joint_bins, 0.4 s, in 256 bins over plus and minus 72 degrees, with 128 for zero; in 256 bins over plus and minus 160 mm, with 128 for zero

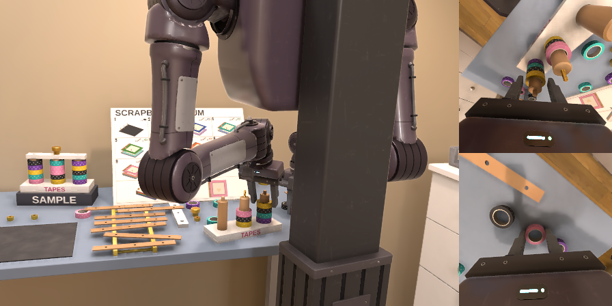R joints -20 0 5 107 -24 -86 -100, 343 -226 14, 0 0 -100, -88 -48 0, 40. L joints -9 8 -56 109 17 -76 -14, 300 -87 80, 21 -27 -94, 79 62 0, 50. Torso joints 831. Base. Camera -691 471 472, 89 -40 -23, -41 -91 4

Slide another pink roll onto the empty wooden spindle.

128 126 129 131 127 125 127 83 130 129 126 131 129 124 129 117 128 128 128 128
